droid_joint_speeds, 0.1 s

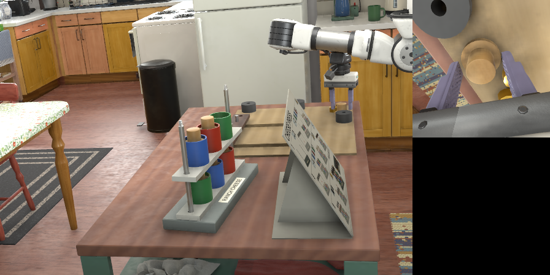R joints 4 101 102 121 87 75 -20, 428 -368 901, 0 1 -100, 97 -24 0, 51. Torso joints 680. Base. Camera 447 1695 1501, 22 -92 -31, -98 -20 -10

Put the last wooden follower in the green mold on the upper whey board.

[0.00, 0.00, 0.00, 0.00, 0.00, 0.00, 0.00, 0.73, 0.000, 0.000, 0.000, 0.00]
